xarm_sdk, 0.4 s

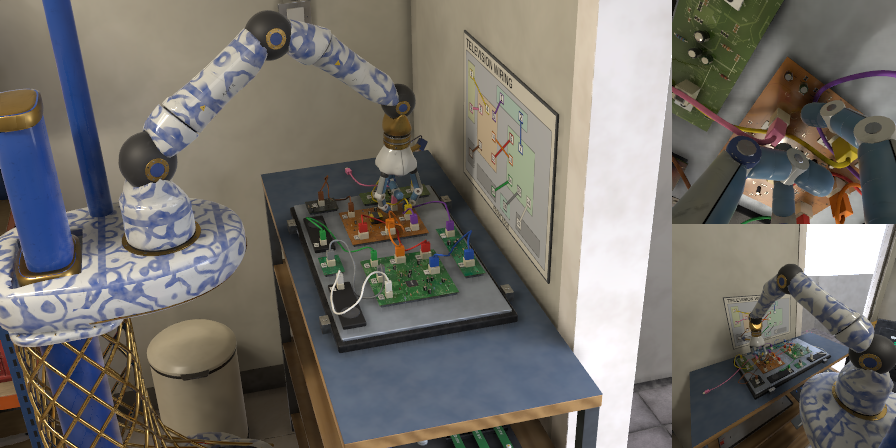R 582 118 55, -5 6 -100, 7 -100 -7, 35, tips 0 27 106, 22 12 147, -22 12 147. Base. Camera 104 -1693 1053, 16 86 -49, 97 -22 -6
arm.set_servo_cartesian([581.5, 117.7, 54.5, -176.2, 2.4, 4.4])
arm.set_gripper_position(209)
arm.move_thumb(0.0, 27.2, 106.5)
arm.move_index(21.8, 11.6, 146.6)
arm.move_middle(-21.6, 11.9, 146.6)
base.move(0.0, 0.0, 0.0)

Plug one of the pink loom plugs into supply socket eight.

arm.set_servo_cartesian([581.5, 117.7, 54.4, -176.2, 2.4, 4.4])
arm.set_gripper_position(149)
arm.move_thumb(0.0, 9.8, 132.1)
arm.move_index(21.8, 11.9, 146.5)
arm.move_middle(-21.6, 12.0, 146.6)
